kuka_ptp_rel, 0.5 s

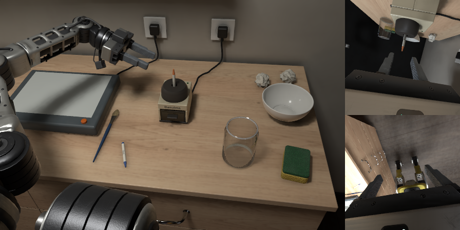R joints 123 13 -82 90 -57 103 -96, 341 7 304, 0 0 -100, 0 -100 0, 110. L joints 87 130 -92 71 -17 70 -86, 192 688 191, 93 -16 -34, 17 99 0, 45. Torso joints 399. Camera 409 -79 705, -14 72 -68, 99 16 -4

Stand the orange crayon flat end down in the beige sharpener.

R: PTP_REL {A1 0.02, A2 0.02, A3 0.02, A4 0.06, A5 0.02, A6 -0.01, A7 0.04}
L: PTP_REL {A1 -2.53, A2 1.28, A3 4.30, A4 -2.95, A5 0.24, A6 4.85, A7 1.58}
